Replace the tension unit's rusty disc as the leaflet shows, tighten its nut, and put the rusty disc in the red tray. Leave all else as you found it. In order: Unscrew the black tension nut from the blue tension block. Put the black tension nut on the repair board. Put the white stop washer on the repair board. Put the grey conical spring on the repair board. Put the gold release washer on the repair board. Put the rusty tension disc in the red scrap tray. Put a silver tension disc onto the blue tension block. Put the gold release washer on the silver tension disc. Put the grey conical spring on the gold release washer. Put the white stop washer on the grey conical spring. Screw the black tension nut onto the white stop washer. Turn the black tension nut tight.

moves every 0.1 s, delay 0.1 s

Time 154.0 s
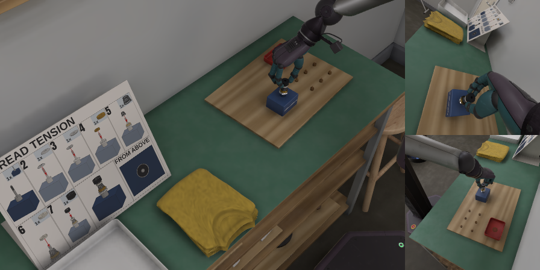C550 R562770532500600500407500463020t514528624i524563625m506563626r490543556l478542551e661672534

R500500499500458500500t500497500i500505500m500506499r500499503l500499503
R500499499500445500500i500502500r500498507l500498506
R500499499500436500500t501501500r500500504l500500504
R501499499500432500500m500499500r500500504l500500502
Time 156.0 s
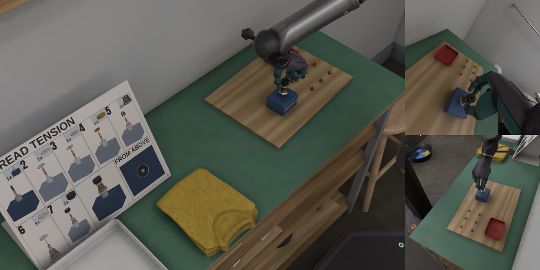C550 R562770532500600500568501574030t515525624i524569625m506569625r490540566l478539560e618671526

R501499498500431500500
R502499498500431500500e546476506
R502499498500430500500
R502499498500430501500e553482504
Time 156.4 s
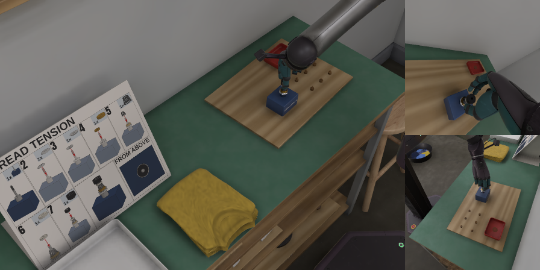C550 R562770532501600499495501600030t515525624i524569625m506569625r490540566l478539560e630661527

R502499498500431501500
R502499499500431501500
R502499500500431501500
R501499500500431501500
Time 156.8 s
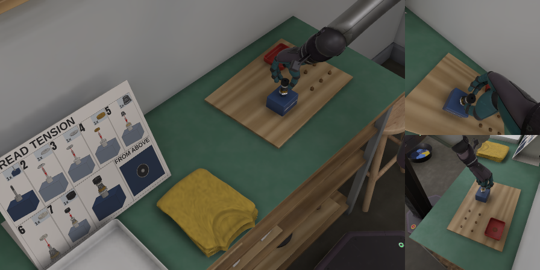C550 R562770531501600500425501566030t515525624i524569625m506569625r490540566l478539560e644655527

R501498500499431501500
R501497501499431501500
R502497501499431501500e467505496
R503498501499432500500
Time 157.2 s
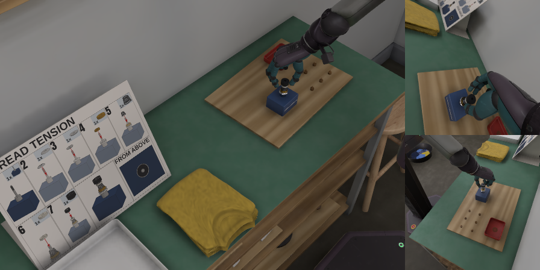C550 R561770531500600501400500492030t515524624i524569625m506569625r490540566l478539560e639648523

R503499501499441499500
R502499502499452499500
R501499501499470499500
hold
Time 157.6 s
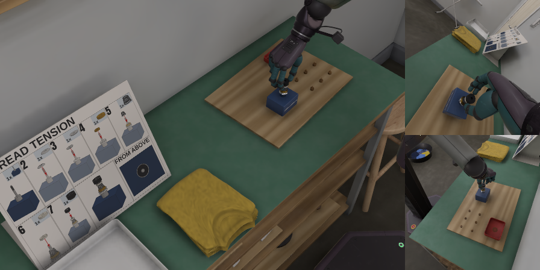C550 R562770531500600501429500429030t515524624i524569625m506569625r490540566l478539560e630653523

hold
R500499500
hold
R501499500500500500500
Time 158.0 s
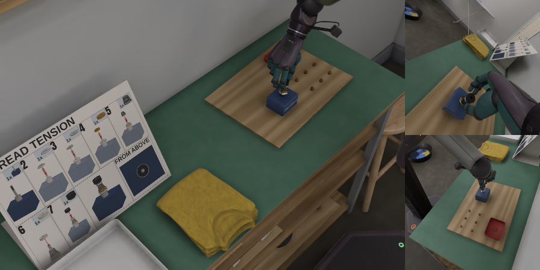C550 R562770531500600500439500420030t515524624i524569625m506569625r490540566l478539560e628655524

Rt500504500i500495500m500495500
R501500500
Rt500504500i500495500m500495500
R500500499500501500500t500504500i500495500m500495500
R500500499t500504500i500495500m500495500
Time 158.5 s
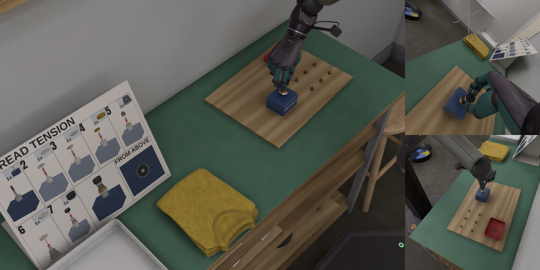C550 R562770532500600500440500420021t515528624i524564625m506564625r490540566l478539560e628655524

R500500499500502500500t499499500i500499500m500495500
R501500499500503500500t500505499i499498499m500498499
R501500500500504500500t501513496i499495498m500496497r500500497l501501498
R501500500500510500500t501516495i499494498m500496497
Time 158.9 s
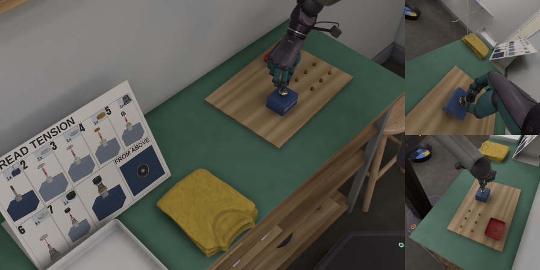C550 R562770531500600500438500422018t515528625i524562625m506561626r490540566l478539560e628655524

R501499500500520500500m500495497r500500497l501501497
R500499499500534501500i499493498m500493498r500500497
R500499499501549501500t501514496i499492498l500500498
R500499499501560501500t502515496r500500497l500500498
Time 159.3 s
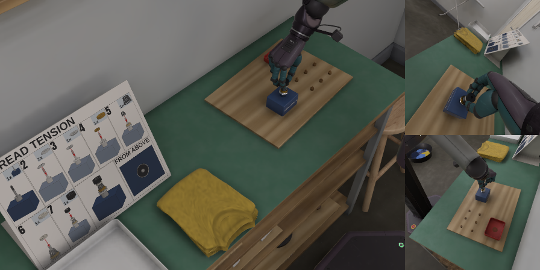C550 R562770532500600500424500436016t515531624i524562625m506561625r490540562l479540556e631652524

R500499499500566500500t502517495l500500498
R501499500500568500500r500501497l500501498
R502500499500568499500l500501498
R502499499500568499500r500501498l500501498e528531520
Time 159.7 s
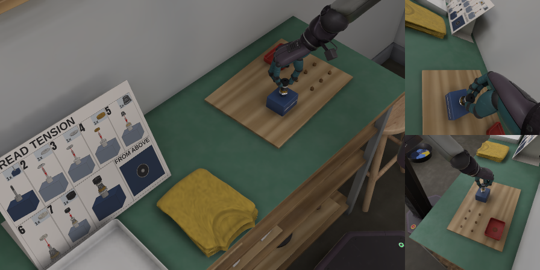C550 R562770532500600500400500501016t516529624i524560625m506559625r490540559l479540554e641648523

R501499499500568500500
R501499499501569500500
R501499499501569500500t502518494r499501499l500501499e464526507
R501499499501569500500
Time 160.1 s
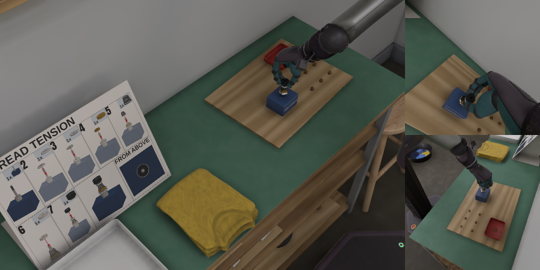C550 R562770532500600499430501571015t515530624i524560625m506560625r490541557l478541552e646658529

R500499499501569500500e448524498
R500499499501570499500
R500499499501570499500e453528495
R500499499501570499500
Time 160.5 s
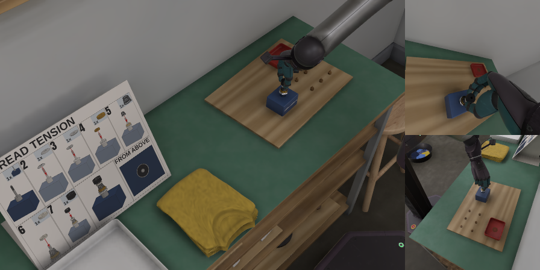C550 R562770532499600499502501600015t515530624i524560625m506560625r490542556l478542551e631665529

R500499499500569499500
R500499499500569499500
R500499499500570500500e478531497
R500499499500570500500e481524496
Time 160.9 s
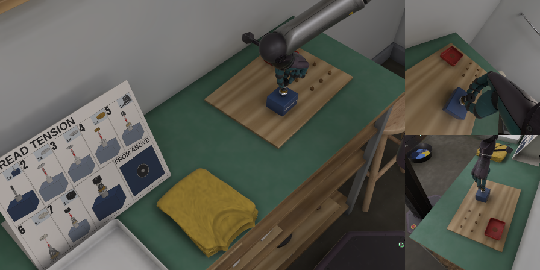C550 R562770532500600500573500569015t515530624i524560625m506561625r490542556l478542551e618674527

R500499500500570500500
R500499500500569500500
R501499500500569500500
R501499500499569500500
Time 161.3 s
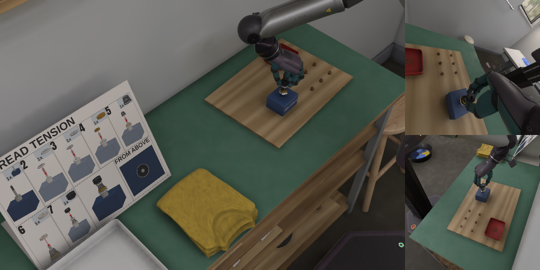C550 R562770531500600500600500495015t515531624i524561625m506561625r490542556l478542551e614682527

R501499500499569500500t503516495i498492497m500493496r500501499
R501499500500569501500
R501499500500570501500
R501499500500570501500e554506518
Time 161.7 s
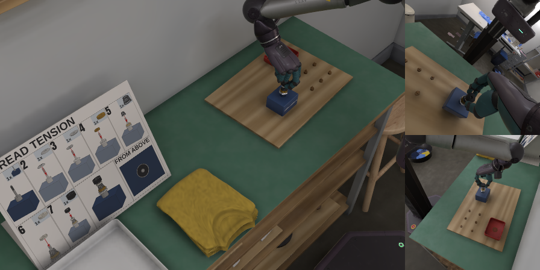C550 R562771531500600500567500425015t516531624i524561625m506561625r490543556l478542551e621687531

R501499500499570501500
R501498500499569501500
R501498500500569501500
R501498499500570501500
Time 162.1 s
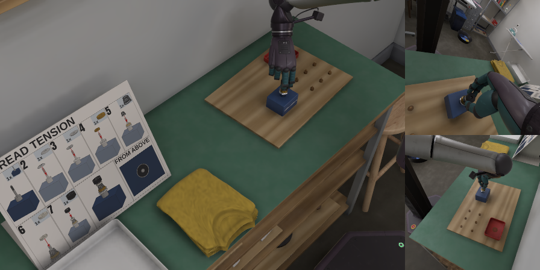C550 R562771532500600500493500400015t516531624i524561625m506561624r490543556l478542551e639688536

R501499499500570501500e559473498
R501498499500565501500
R501498499500556502500
R501498499500541502500
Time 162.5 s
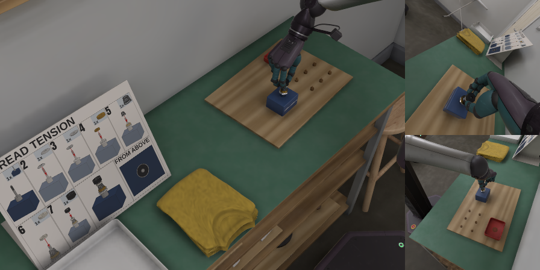C550 R562771532501600500424501435015t516531624i524561625m506561624r490543556l478542551e657680536

R501498499501524502500
R501498499501511501500
hold
hold
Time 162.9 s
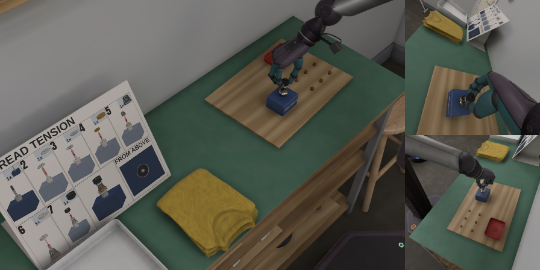C550 R562771532500600500406500466015t516531624i524561625m506561624r490543556l478542551e660671534

hold
R501498499500499500500t501513496i499493498m499495498
R501498499500498500500t500505499i499498500m500498500
R501499499500496500500t500499500i500501500m500501500
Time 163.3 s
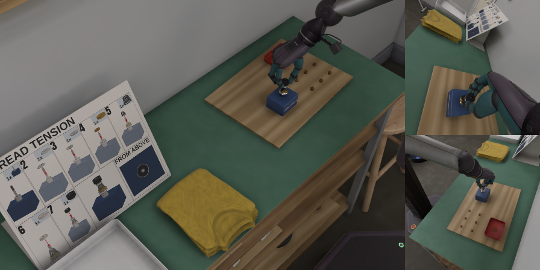C550 R562771532500600500406500467016t516531624i524562625m506561625r490543556l478542551e660670534

R501499499500493500500t500497500i500503500m501503500
R501499499500484500500t500495499i500504499m500505499
R500499499500473500500t499494500i500506500m500507500r500499502l500500502
R500500499500458500500t499497500r500498506l501498505
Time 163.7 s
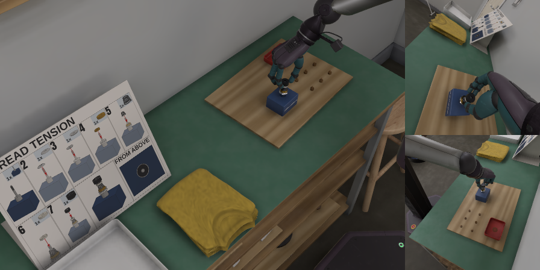C550 R562770532500600500410500456024t516526624i524565625m506565625r490543556l478542551e661673534

R500500499500445500500r500499504l501496505
R500500499500436500500r500499506l501498505
R501499499500432500500r500499505l500500503
R501499499500431500500l500500502
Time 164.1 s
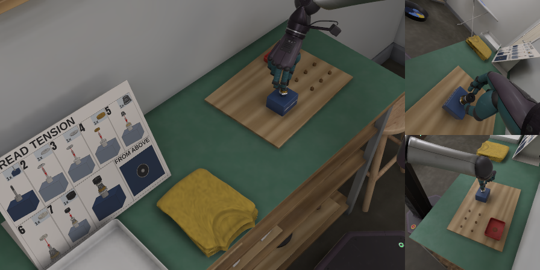C550 R562770532500600501453501412030t515524624i524569626m506570625r490541563l479539557e654685537

R501499499500430499500r500500502l500500502
R500499499500430499500r500500501
R500499499500430498500
R500498499500431498500
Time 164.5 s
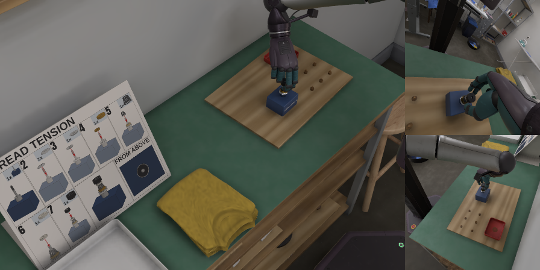C550 R562771532499600500530501405030t515524624i524569626m506570625r490540566l478539560e634690535

R500498499500431499500
R500498499501430499500e461481482
R500499499501430499500
R501498500501430499500e479470486
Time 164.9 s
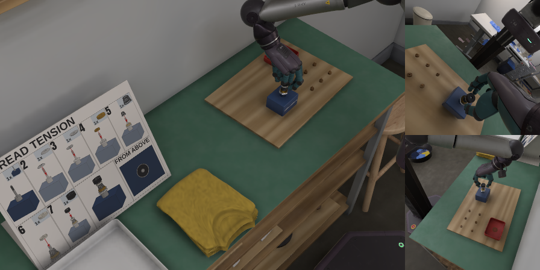C550 R562770531499600499589501454030t515524624i524569626m506570625r490540566l478539560e618688530

R501499500501430499500
R501499500501430499500
R501499500501430500500
R501499499500431500500
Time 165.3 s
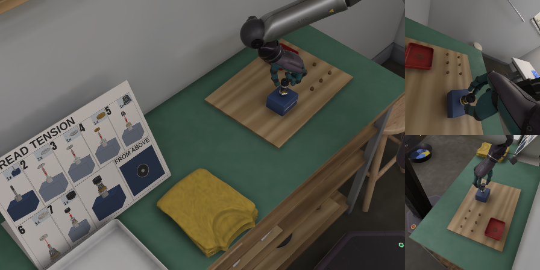C550 R562771532500600500595500532030t515524624i524569626m506570625r490540566l478539560e614678526

R501498499500431500500e522471502
R501499499501431499500
R501499499501431500500
R501499498500431500500e540473505
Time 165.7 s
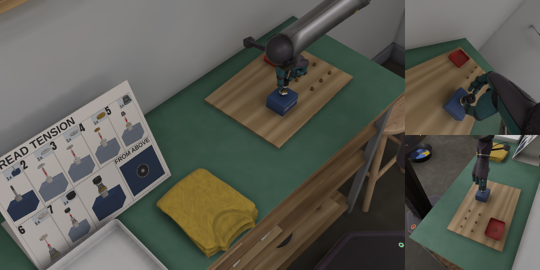C550 R562770532500600500543500590030t515524624i524569626m506570625r490540566l478539560e620668526

R502499498500431500500
R502499498500430500500e551479506
R502499498500430501500
R502499499500431501500
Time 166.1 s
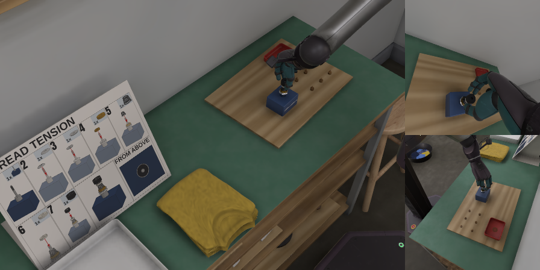C550 R562770532501600500465500594030t515524624i524569626m506570625r490540566l478539560e633659528

R502499499500431501500t500500501e539482497
R502499499500431501500
R502499500500431501500
R501498501499431501500
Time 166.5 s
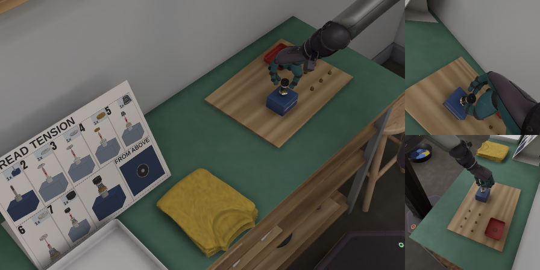C550 R562771531501600501408501540030t515524625i524569626m506570625r490540566l478539560e645653527

R501497501499431501500
R502497501499431500500
R503498501499432500500e467516501
R503499501499441499500
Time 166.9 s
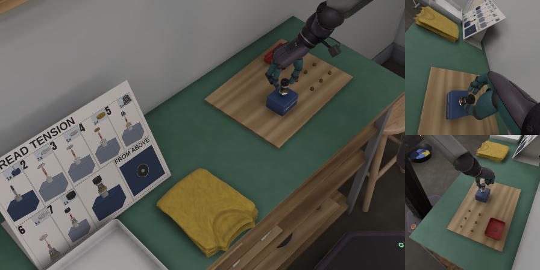C550 R562770531499600501407500463030t515524625i524569626m506570625r490540566l478539560e638649523

R502499501499453499500
R501499501499470499500
hold
hold
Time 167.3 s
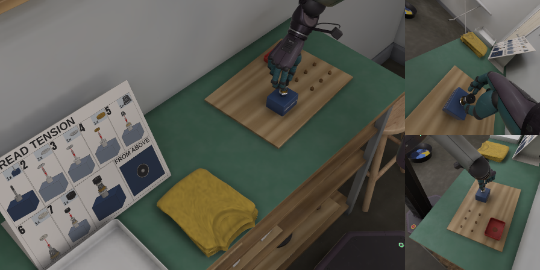C550 R562770531500600500437500422030t515524625i524569626m506570625r490540566l478539560e629654524

hold
hold
hold
R500500500t500506500i500494500m500496501
hold
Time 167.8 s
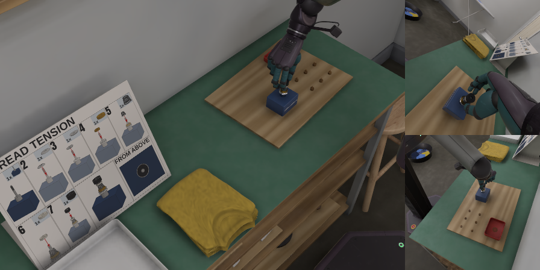C550 R562770532500600500439500420030t515525625i524569626m506570625r490540566l478539560e628655524

Rt500506500i500494500m500495500
R500500499500501500500t500505500i499494500m500494500
Rt499500500i499494500m500494500
R500500499501502500500i500499499m500494499
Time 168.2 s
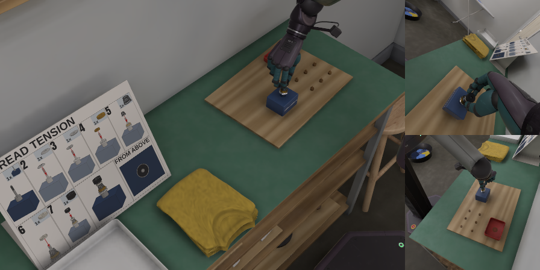C550 R562770532500600500439500421018t515529625i524562626m506563626r490540566l478539560e628655524

R501500500501503501500t500507498i500496499m500498499
R501500500500507501500t501515496i499494498m500497498r500501498l501500498
R501499500500515500500t502520494i498491498m500494497r500500497
R500499500500526500500t502516496i498493498m500494498r500500497l501500497
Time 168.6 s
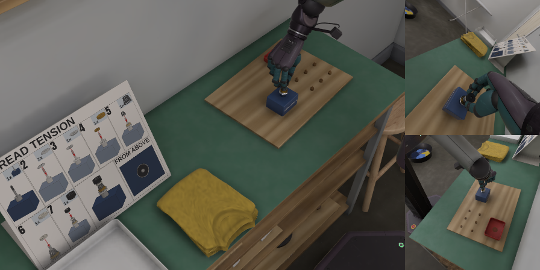C550 R562771532500600500435500424016t515530625i524561626m506561626r490540565l479539559e629655524

R500499499500542500500t502515496r500500497
R500499499500556501500m499495498r500500497l501500498
R500499499500564501500r500500497l501500498
R500499500500568500500t501518494i499492497r500500497l500500498
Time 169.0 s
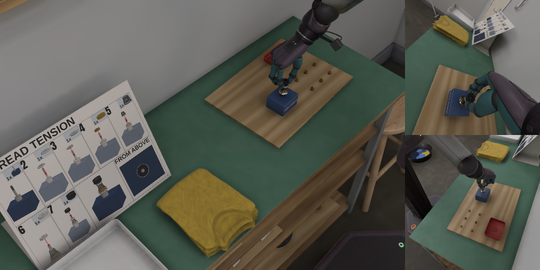C550 R562771532500600500407500464016t516530625i524561626m506560625r490540561l479539556e635650523

R501500499500569499500t501519494i499491497m500495497l500500498
R501500499500570499500t501521493m500494497r500501497l500500498e529524518
R501499499500570500500m500495498l500501498
R501498499501570500500e494532516
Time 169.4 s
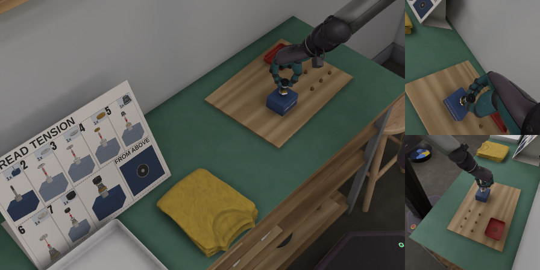C550 R562771532500600499409501541015t514530625i524559625m506560625r490540558l479540553e645651525

R501499499501570500500t503521494r500501499l500501499
R500499499501570500500e456524503
R500499499501569500500
R500499499501569499500t504521493i498492497r499501499l500501499
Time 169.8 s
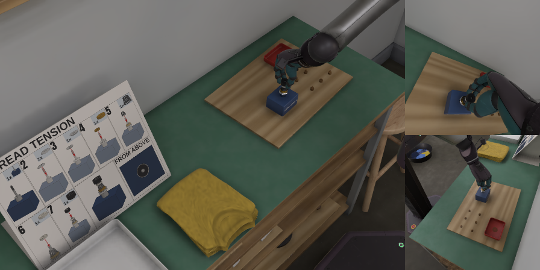C550 R562771532500600499466501594015t514530625i524560625m506560625r490541557l478541552e640660529

R500499499501570499500e451527495
R500499499501570499500
R500499499500570499500
R500499499500570499500
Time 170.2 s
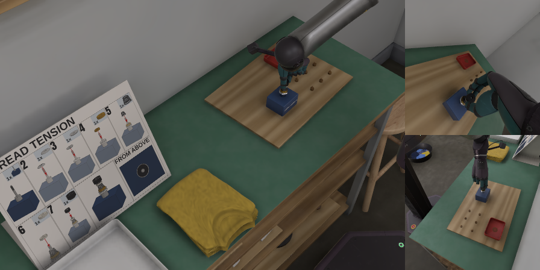C550 R562771532499600500543501590015t514531625i524560625m506561625r490542556l478542551e624668528

R500499500500570499500e477532497
R500499500500570500500
R501499500500570500500e487523498
R500499500500570500500
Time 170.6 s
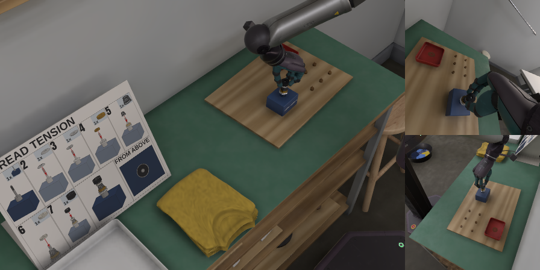C550 R562771532500600500595500532015t515531625i524561626m506561625r490542556l478542551e615678527

R500499500500570500500
R500499500500570500500
R501499500500570500500t504517495r500501500
R501499500499570500500t504515496m500494498
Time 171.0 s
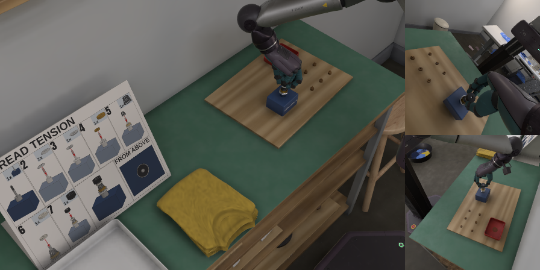C550 R562771532500600501589500454015t514531625i525561626m506561625r490542556l478542551e615684528

R501499500499570501500t505517495m500493497
R501499500499570501500t505519494i498490497
R500499500500570501500t505520494m499492497
R500499500500570501500t506520494e563496514
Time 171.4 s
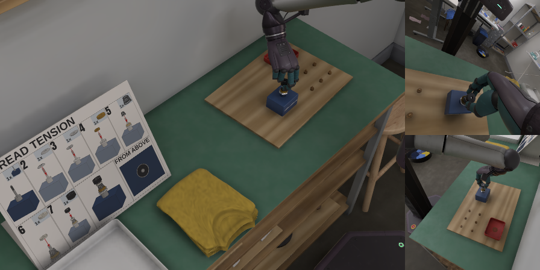C550 R562771532500600501529500404015t513531625i525560625m507562626r490543556l478542551e627687533

R500499500500571501500t508520494i497491497
R500499500499570501500e567491506
R501498499499565501500
R500498499500559501500t510520493i497489496m500492496
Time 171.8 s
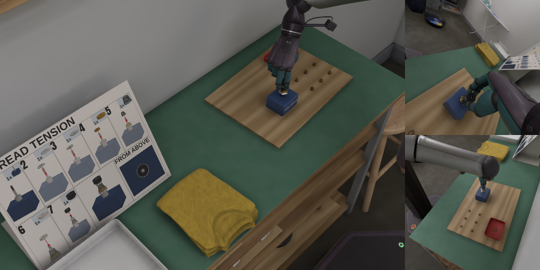C550 R562771532501600500452501412015t513532625i524560626m506562626r490543556l478542551e647685537

R500498500500550501500e532475495
R499499500500542501500e523479495
R499498500500533502500
R499498500500524502500
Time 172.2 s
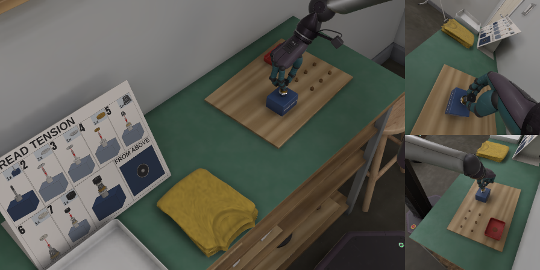C550 R562771531501600500413501451015t512532624i524560626m506563626r490543556l478542551e660677535

R500498500500515501500t512520494i498490497m500490496
hold
Rt504518494i498493497m500488495
R500499502
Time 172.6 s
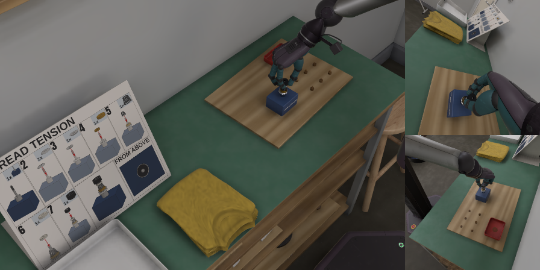C550 R562771531500600499406500466009t523536624i524557625m507563626r490543556l478542551e662673534

Rt495513495i498493497m499486494
Rt494512496
R500498502501500500500t497506498i499496499m499493497
Rt501500500i500501500m501500500
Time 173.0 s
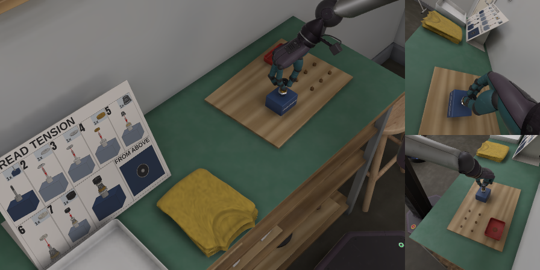C550 R562771531500600499406500467008t523537624i523557625m506563626r490543556l478542551e661672534

Rt500498500i500502500m501502500
Rt500496500i500504500m501504500
R501499502t497489500i500510499m500509499r500499502l500499501
Rt493473500i500522499m499521499r500497503l501497503
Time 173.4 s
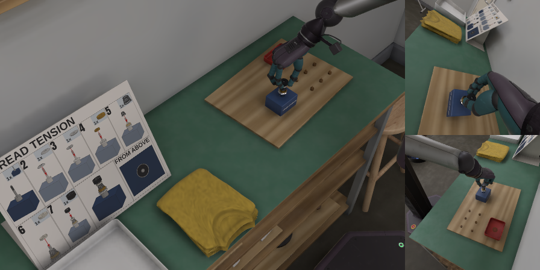C550 R562770531500600500406500467017t524533624i524563625m507567626r490543556l478542551e661672534

Rt492473500i499527499r500498506l500499504
Rt494484500i500516500m500511500r500499504l501499503
Rt497496500i500504501m500502500l500501504
Rr500500502l501499504
